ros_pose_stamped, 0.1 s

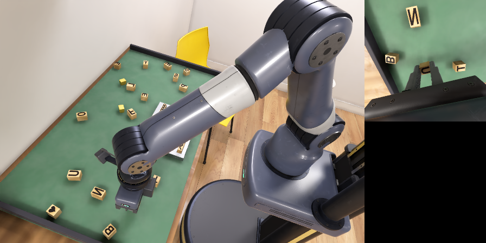R 454 314 52, 0 0 -100, 11 -99 0, 23. Base. Camera 351 536 627, 9 -68 -73, -94 -29 15
pose: {position: {x: 0.4539, y: 0.3144, z: 0.0524}, orientation: {x: 0.998, y: 0.055, z: -0.001, w: 0.001}}
gripper: {position: 0.0230}
base: {forward: 0.0000, left: 0.0000, turn_left: 0.000}

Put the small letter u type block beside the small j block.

pose: {position: {x: 0.4554, y: 0.2920, z: 0.0814}, orientation: {x: 0.995, y: 0.102, z: -0.001, w: 0.002}}
gripper: {position: 0.0141}
